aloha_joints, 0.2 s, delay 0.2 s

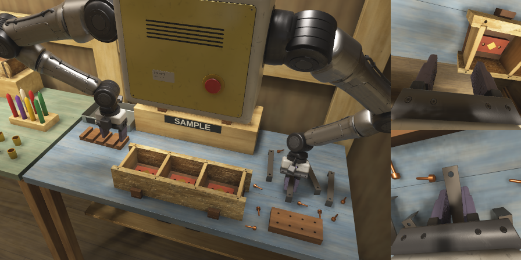R joints 37 51 -101 93 68 -60 50, 225 -311 40, -42 0 -91, -1 100 0, 22. L joints -3 79 -68 136 22 -60 75, 129 345 190, 0 0 -100, 0 -100 0, 61. Torso joints 633. Base. Camera -639 -188 888, 77 22 -60, 30 -95 2
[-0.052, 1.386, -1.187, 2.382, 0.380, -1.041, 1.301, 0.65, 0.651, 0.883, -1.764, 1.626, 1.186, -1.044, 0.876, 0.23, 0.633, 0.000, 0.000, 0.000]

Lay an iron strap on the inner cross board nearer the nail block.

[-0.052, 1.388, -1.187, 2.382, 0.380, -1.039, 1.301, 0.65, 0.713, 0.979, -1.735, 1.941, 1.141, -1.195, 1.061, 0.00, 0.633, 0.000, 0.000, 0.000]
